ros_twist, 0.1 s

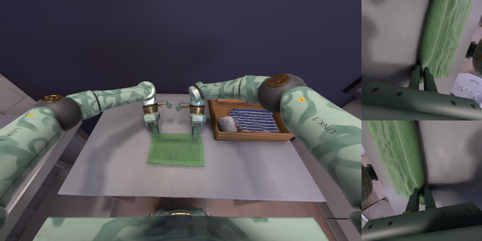R 461 -68 822, -52 3 -85, 85 -1 -52, 14. L 465 117 823, -51 -15 -85, -86 0 52, 11. Base. Head 0 52. Camera 153 0 1338, 62 0 -79, 0 -100 0

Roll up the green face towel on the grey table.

right_twist: {linear: {x: 0.003, y: -0.009, z: 0.015}, angular: {x: 0.00, y: -0.33, z: 0.00}}
right_gripper: {position: 0.012}
left_twist: {linear: {x: 0.003, y: 0.000, z: 0.022}, angular: {x: -0.01, y: -0.33, z: 0.02}}
left_gripper: {position: 0.009}
cmd_vel: {linear: {x: 0.000, y: 0.000}, angular: {z: 0.00}}
head: {pan: 0.00, tilt: 0.00}
